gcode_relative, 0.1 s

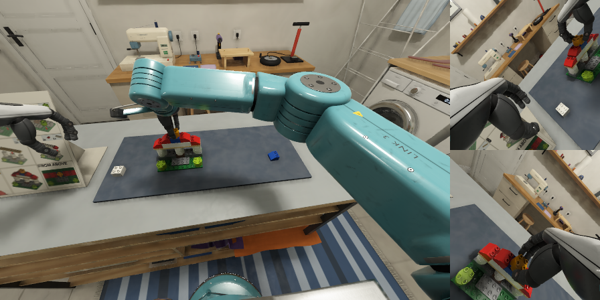R 563 111 999, 1 0 -100, 100 4 1, 29, tips 16 24 124, 25 68 125, 6 68 125. L 493 381 1042, 0 0 -100, -98 17 0, 42, tips 15 -19 124, 24 -75 125, 6 -75 125. Base. Head -7 47. Camera 166 -10 1316, 68 -8 -73, -12 -99 0

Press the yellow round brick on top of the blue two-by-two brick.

T1 G91 G1 X-4.6 Y-5.6 Z12.1 A0.0 B0.0 C0.5 S41.8
T1 M100 (thumb) 0.0 -2.6 0.1
T1 M100 (index) -1.0 1.7 0.1
T1 M100 (middle) 0.0 1.7 0.0
T2 G91 G1 X0.0 Y0.0 Z0.0 A0.0 B0.0 C0.0 S41.8
